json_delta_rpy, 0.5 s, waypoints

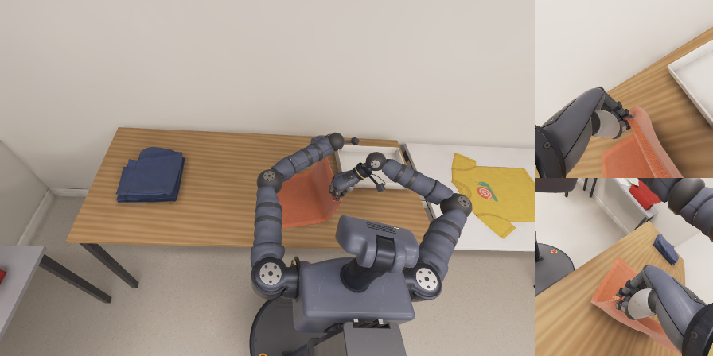R 460 -78 187, 0 0 -100, -22 97 0, 1, tips 14 34 125, 22 51 126, 1 51 126, -13 47 122, -27 49 109. L 687 -23 203, 2 1 -100, -99 -16 -2, 0, tips 16 -39 125, 22 -52 126, 5 -39 121, -12 -47 122, -28 -49 110. Base. Camera -177 284 1152, 60 -5 -80, 1 -100 7

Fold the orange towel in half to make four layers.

{"right": {"position": {"x": -9.7, "y": 41.2, "z": -5.9}, "rotation": {"roll": -0.1, "pitch": 0.1, "yaw": 0.0}, "grip": 0.00, "thumb": {"thumb_x": 6.7, "thumb_y": 41.6, "thumb_z": -21.8}, "index": {"index_x": -3.7, "index_y": -24.4, "index_z": -12.3}, "middle": {"middle_x": 3.6, "middle_y": -11.7, "middle_z": -6.8}, "ring": {"ring_x": 0.0, "ring_y": 0.7, "ring_z": 0.0}, "little": {"little_x": 0.3, "little_y": 0.3, "little_z": -0.2}}, "left": {"position": {"x": -8.5, "y": 45.3, "z": -8.5}, "rotation": {"roll": 0.0, "pitch": 0.2, "yaw": 0.2}, "thumb": {"thumb_x": 4.9, "thumb_y": -39.5, "thumb_z": -22.1}, "index": {"index_x": -4.2, "index_y": 24.4, "index_z": -12.5}, "middle": {"middle_x": -0.3, "middle_y": 2.3, "middle_z": -1.6}, "ring": {"ring_x": 0.0, "ring_y": 0.1, "ring_z": 0.0}, "little": {"little_x": 0.1, "little_y": 0.0, "little_z": 0.0}}}
